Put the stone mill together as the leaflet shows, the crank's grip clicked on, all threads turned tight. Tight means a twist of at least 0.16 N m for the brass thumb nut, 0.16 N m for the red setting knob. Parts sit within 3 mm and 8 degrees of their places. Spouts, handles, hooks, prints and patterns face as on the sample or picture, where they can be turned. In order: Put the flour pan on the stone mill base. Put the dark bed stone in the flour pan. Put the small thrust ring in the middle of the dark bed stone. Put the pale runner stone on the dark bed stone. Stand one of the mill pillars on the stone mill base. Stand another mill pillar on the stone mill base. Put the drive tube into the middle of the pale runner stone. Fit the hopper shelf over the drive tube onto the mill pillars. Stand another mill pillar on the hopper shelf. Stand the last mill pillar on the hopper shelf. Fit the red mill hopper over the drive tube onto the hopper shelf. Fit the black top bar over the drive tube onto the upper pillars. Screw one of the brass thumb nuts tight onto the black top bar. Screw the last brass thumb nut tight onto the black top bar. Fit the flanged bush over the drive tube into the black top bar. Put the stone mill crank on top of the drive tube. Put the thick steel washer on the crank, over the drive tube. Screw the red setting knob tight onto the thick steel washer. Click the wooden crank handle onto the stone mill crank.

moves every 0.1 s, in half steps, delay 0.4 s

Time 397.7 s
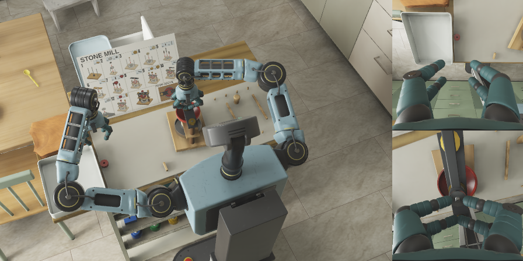C556 R492862518503600500599497512015t519485609i519516609m481506607r481494607e566806509 L411837468500600500593500538044t518530631i519470631m481470631r481530631e404817400

hold
hold
Rt500502499i500496498m500498499r500502499
Rt500500501i500499500m500499500r500499500
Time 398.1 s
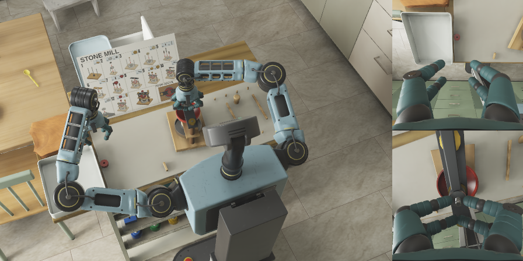C556 R492863518503600500599497512015t519485609i519516609m481506607r481494607e566807509 L412837468500600500593500538044t518530631i519470631m481470631r481530631e404817400

Rt500497500i500502500m500502500r500498500
Rt500495501i500504500m500504500r500496500
Rt500489501i500510501m500516500r500485500
Rt500490501i500513502m500517501r500484501
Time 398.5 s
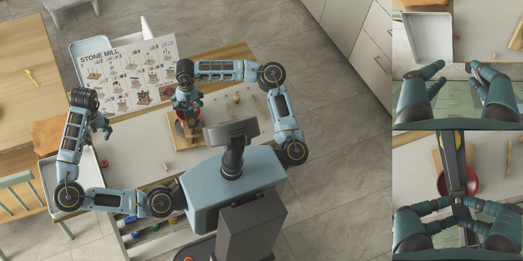C556 R492863518503600500599497512015t519485609i519516609m481506607r481494608e566807509 L411837468500600500593500538044t518530631i519470631m481470631r481530631e404817400

Rt500494500i500510502m500514501r500486501
Ri500503500m500508501
Ri500499499
Rr500498501
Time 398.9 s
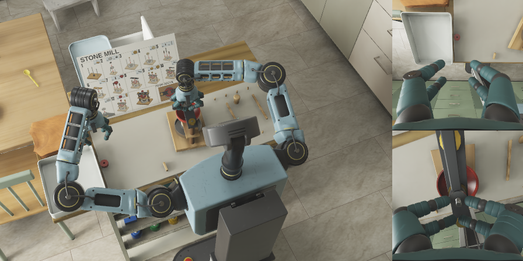C556 R491863518503600500599497512028t519478610i519522609m481514608r481485608e566807509 L411837468500600500593500538044t518530631i519470631m481470631r481530631e404817400

hold
hold
R504494499 L502506501500494500500
R506486500 L503516503500486500500
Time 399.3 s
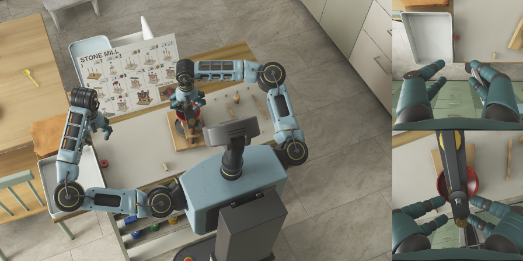C556 R491863518503600500599497512034t519475609i519525610m481525609r481475610e566807509 L411837468500600500593500538044t518530631i519470631m481470631r481530631e404817400

R515468500 L502536507500470500500
R528452504500498500500 L503552511500454500500
R552436509500494500500 L502570515500438500500
R575424514500492500500 L503580518500430500500
R601424518499490502500 L504588520500424500500
R620430524499488502500 L504588520502424501500
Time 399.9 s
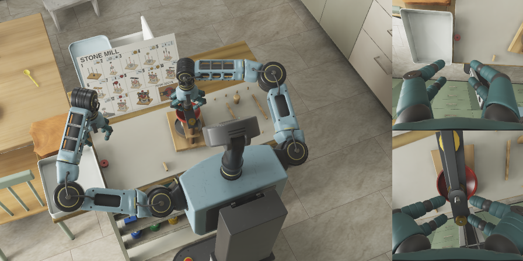C556 R493860518503600500599497512034t519475609i519525610m481525609r481474610e568805509 L411841469500600500588500548044t518530631i519470631m481470631r481530631e403818400

R634446526499486502500 L502590520502422501500e498512499
R642462528500486500500 L502588520502422501500
R648476530498488499500e620514478 L502590520502422501500
R651484531498488499500 L501590519500422500500
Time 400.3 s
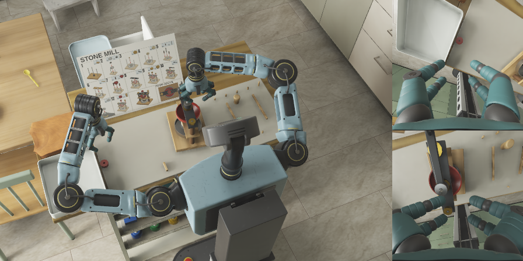C556 R505848521502600501599498517034t519475609i519525610m481525609r481474610e582802509 L411856472500600499561500579044t518530631i519470631m481470631r481530631e403822400

R652488529498488499500 L501590519500424500500
R652490529500486500500 L501588519502424501500
R652490529500486500500 L501582517502430501500
R650490531499486498500 L502572515502438501500
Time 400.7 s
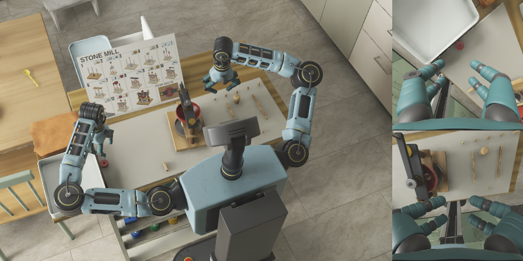C556 R529841526501600501597499525034t519475609i519525610m481525609r481474610e604804505 L411871476500600500519500598044t518530631i519470631m481470631r481530631e403824401

R640490528499488498500 L501554511502452501500
R622492524499490498500 L502536507502468501500
R593494518500492500500 L501518502500482500500
R564496511
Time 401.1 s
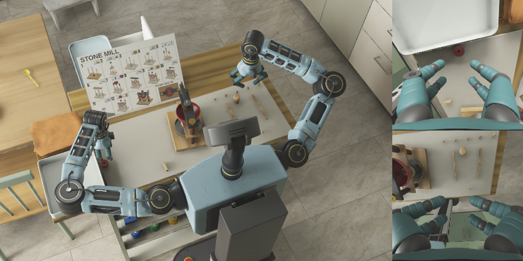C556 R555839532499600501595501532034t519475609i519525610m481525609r481474610e621811498 L411887480500600500475500597044t518530631i519470631m481470631r481530631e402826404

R534498504 L501500498500498500500
R515498500
hold
R501498498501500498500
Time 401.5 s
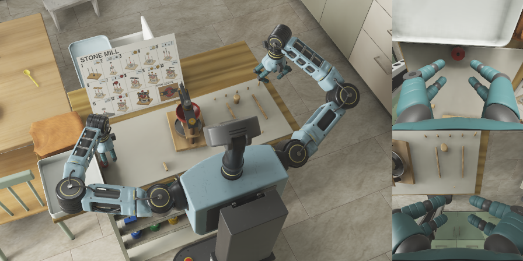C556 R574838536499600500593501538034t519475609i519525610m481525609r481474610e629816492 L411893481500600500457500590044t518530631i519470631m481470631r481530631e402827406

hold
hold
hold
hold
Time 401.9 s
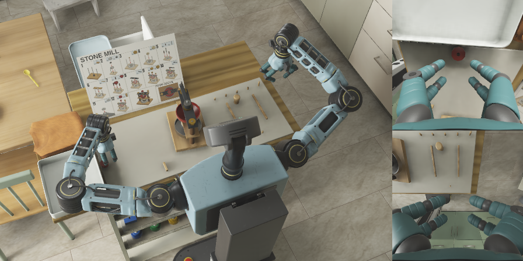C556 R577838537499600500592501538034t519475609i519525610m481525609r481474610e630817492 L411893481500600500457500590044t518530631i519470631m481470631r481530631e402827406

L499500498
R499500496
hold
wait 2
L499504498
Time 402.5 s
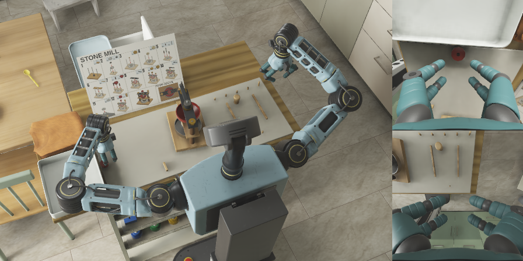C556 R577838537500600500592500538034t519475609i519525610m481525609r481474610e630817492 L411893481500600500457500590044t518530631i519470631m481470631r481530631e402827405

L498512499
L498526499
L498536499
L497544497
L497544497
